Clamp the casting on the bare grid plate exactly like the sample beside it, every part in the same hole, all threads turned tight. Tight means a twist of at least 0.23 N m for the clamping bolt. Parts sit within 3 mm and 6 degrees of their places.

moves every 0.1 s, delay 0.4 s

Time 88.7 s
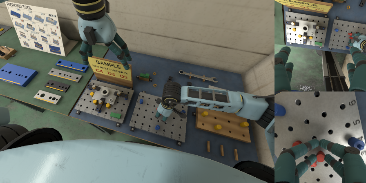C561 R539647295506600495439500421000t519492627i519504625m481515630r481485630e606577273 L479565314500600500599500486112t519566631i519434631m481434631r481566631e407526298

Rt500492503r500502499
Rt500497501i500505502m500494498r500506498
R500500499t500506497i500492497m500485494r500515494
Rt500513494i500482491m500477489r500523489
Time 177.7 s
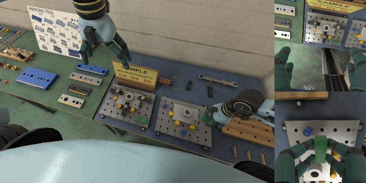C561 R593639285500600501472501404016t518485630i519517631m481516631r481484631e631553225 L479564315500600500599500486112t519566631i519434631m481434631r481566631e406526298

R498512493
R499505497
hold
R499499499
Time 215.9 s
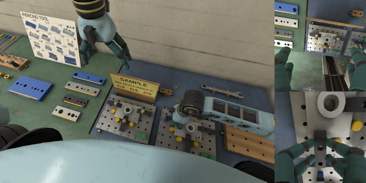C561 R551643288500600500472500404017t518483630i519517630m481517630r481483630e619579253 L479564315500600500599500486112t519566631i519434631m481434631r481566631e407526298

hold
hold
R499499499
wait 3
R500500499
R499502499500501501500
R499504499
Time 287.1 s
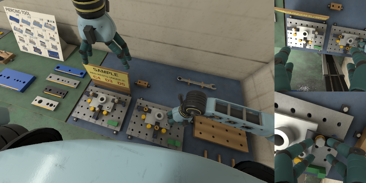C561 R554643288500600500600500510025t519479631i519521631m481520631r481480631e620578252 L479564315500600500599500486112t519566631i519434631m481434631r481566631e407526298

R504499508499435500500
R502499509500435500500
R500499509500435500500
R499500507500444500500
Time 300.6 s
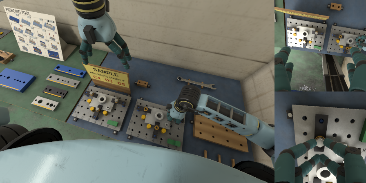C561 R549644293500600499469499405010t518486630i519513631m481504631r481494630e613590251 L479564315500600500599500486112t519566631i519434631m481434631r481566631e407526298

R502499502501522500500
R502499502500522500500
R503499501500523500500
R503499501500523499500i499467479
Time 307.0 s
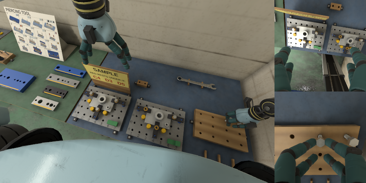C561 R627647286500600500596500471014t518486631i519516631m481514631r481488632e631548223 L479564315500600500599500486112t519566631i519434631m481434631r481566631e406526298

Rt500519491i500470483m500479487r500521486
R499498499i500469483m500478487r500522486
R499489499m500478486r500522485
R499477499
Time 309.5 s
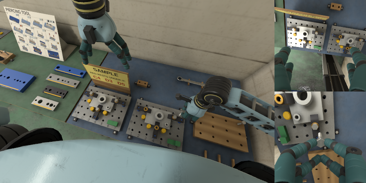C561 R560627291502600502534498594010t519488630i519514631m481506628r481496628e622579246 L479564315500600500599500486112t519566631i519434631m481434631r481566631e407526298

R472510486500482500500e485498524
R485509492500491501500
hold
R499501498499499501500
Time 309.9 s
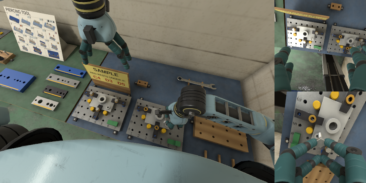C561 R540627283500600503490497599010t519488630i519514631m481506628r481496628e611587258 L479564315500600500599500486112t519566631i519434631m481434631r481566631e407526298

hold
hold
hold
R500501499
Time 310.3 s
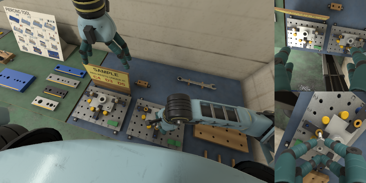C561 R533630280500600504474496597010t519488630i519514631m481506628r481496628e607587264 L479564315500600500599500486112t519566631i519434631m481434631r481566631e407526298

R501503498501500500500i501469482r500522486
R501504498
R501505498
R500506499
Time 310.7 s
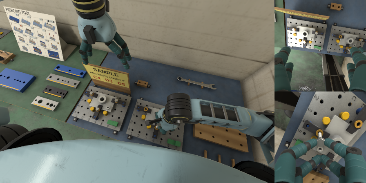C561 R533630280499600503474497596010t519488630i519514631m481506628r481496628e607587264 L479564315500600500599500486112t519566631i519434631m481434631r481566631e407526298

R500506499
R500506499
R501506499
R500507499
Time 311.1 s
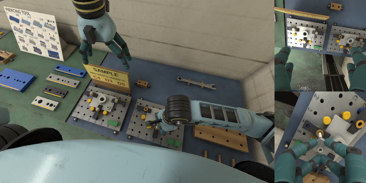C561 R533632279499600503474497596010t519488630i519514631m481506628r481496628e607587264 L479564315500600500599500486112t519566631i519434631m481434631r481566631e407526298

R500507499
R500506499
R500506499
R500506499
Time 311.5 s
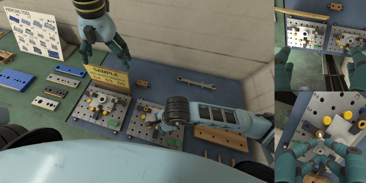C561 R533634279500600503474497596010t519488630i519514631m481506628r481496628e608587263 L479564315500600500599500486112t519566631i519434631m481434631r481566631e407526298

R500506499
R500506499
R500506499i501469482
R500506498i501469482
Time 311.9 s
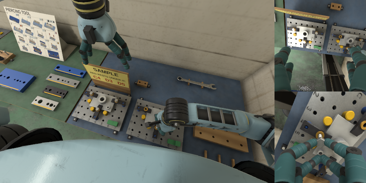C561 R533637279500600503474497596010t519488630i519514631m481506628r481496628e608588262 L479564315500600500599500486112t519566631i519434631m481434631r481566631e407526298

R500506499i501469482
R500506499i501469482
R500507499i501469482
R500507499i501469482
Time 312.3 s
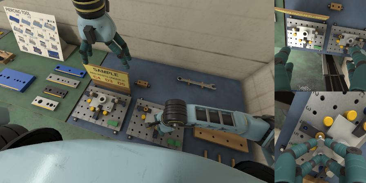C561 R533639279500600503474497596010t519488630i519514631m481506628r481496628e608588262 L479564315500600500599500486112t519566631i519434631m481434631r481566631e407526298

R500506499i501469482
R500504499i501469482
Ri501469482
Ri502469482
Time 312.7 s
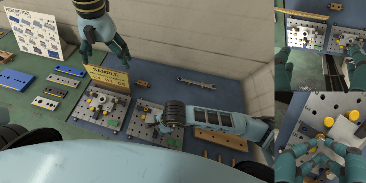C561 R533642279499600503474497596010t519488630i519514631m481506628r481496628e608589261 L479564315500600500599500486112t519566631i519434631m481434631r481566631e407526298

Ri502469481
Ri502469481
R500500499500502500500i502469481
R500500496500519500500i502469481
R500500493499542500500i502468481r500522485
R499500490499559500500i502468481e492519483
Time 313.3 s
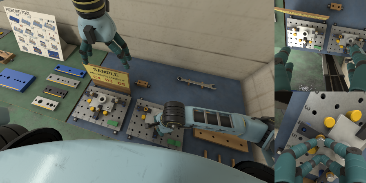C561 R533643280499600503474497596010t519488630i519514630m481506628r481496628e608589261 L479564315500600500599500486112t519566631i519434631m481434631r481566631e407526298

R497500490499567500500i502469481e492517486
R495500490499568501500i502469481e493510494
R493500491499569501500i502469481e494505501
R492500493499568501500i502469482e494503504
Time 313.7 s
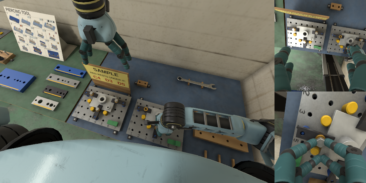C561 R533643278500600503505497600010t519487630i519514630m481506628r481496628e607591259 L479564315500600500599500486112t519566631i519434631m481434631r481566631e407526298

R491499495499568501500i502469481e493503506
R490499497500569501500i502469482e493500509
R489499499500569500500i502469482e492500511
R490499501500569500500i502469482e492499511
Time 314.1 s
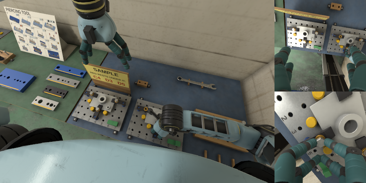C561 R531643275501600501578499563010t519488630i519514630m481506628r481496628e605595256 L479564315500600500599500486112t519566631i519434631m481434631r481566631e407526298

R490499503500568500500i502469482r500522486e492499511
R491499505500568500500i502469482e493499511
R493499506501568500500i502469482e493500508
R494499507501569500500i502469482e494500506
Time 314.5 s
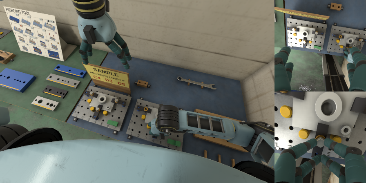C561 R528643274500600500598500483010t519487630i519514630m481506628r481496628e602596259 L479564315500600500599500486112t519566631i519434631m481434631r481566631e407526298

R496499508501569500500i502469482e496499505
R498498509500569500500i502469482e497500504
R500498509500568500500i502469482e498502500
R503498508500568500500i502469482e500501499
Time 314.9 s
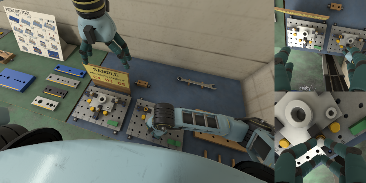C561 R525643276500600500552500415010t519487630i519514630m481506628r481496628e599596262 L479564315500600500599500486112t519566631i519434631m481434631r481566631e407526298

R504498508501567500500i502470482e501502496
R504498505501550500500i502470482
R502498502500527500500t500519491i502470483m500479487r500521486
Ri502470483
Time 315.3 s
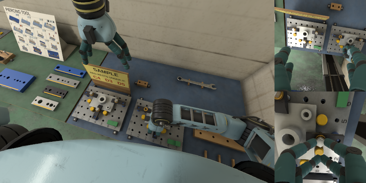C561 R524643280500600500470500405010t519487630i519514630m481506628r481496628e598596263 L479564315500600500599500486112t519566631i519434631m481434631r481566631e407526297

Ri502470483
Ri502470483
R500500499i502470483
Ri502470483
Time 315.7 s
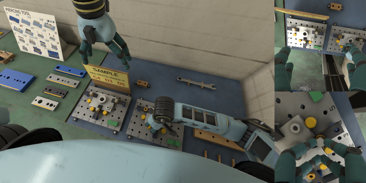C561 R525643282500600500425500434010t519487630i519514630m481506628r481496628e598597261 L479564315500600500599500486112t519566631i519434631m481434631r481566631e407526298

Ri502470483
R499499499i502470483
Rt500518492i502472484m500480488r500520487
Rt500509497i501485494m500490495r500510495
Rt500499500i500501500m500501500r500499500
Rt500498500i500502500m500504500r500496500
Rt500496500i500504500m500505500r500495500
R500500499t500494500i500507500m500509501r500489501
Rt500494500m500510502r500488502
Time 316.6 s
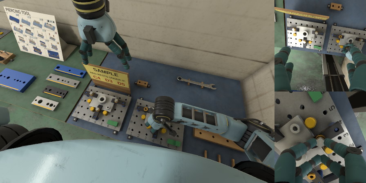C561 R525643282500600500424500434011t519486631i519514630m481507628r481495628e598597261 L479564315500600500599500486112t519566631i519434631m481434631r481566631e407526298

Rt500497500i500503500m500509502r500490502
Rr500493501
R499499497500485500500r500497501
R496498494500462500500
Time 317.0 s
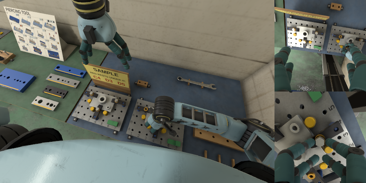C561 R525643282500600500424500434022t519481631i519519631m481513629r481488629e598597261 L479564315500600500599500486112t519566631i519434631m481434631r481566631e407526298

R495498492500443500500
R496499490500435500500
R498500489500433500500
R501500488500432500500
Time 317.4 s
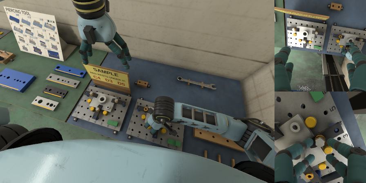C561 R525643282500600500431500427026t519479631i519521631m481520631r481480631e598597262 L479564315500600500599500486112t519566631i519434631m481434631r481566631e407526298

R503499488500432500500
R505499490500432500500
R507499491500432500500
R509500493499432500500
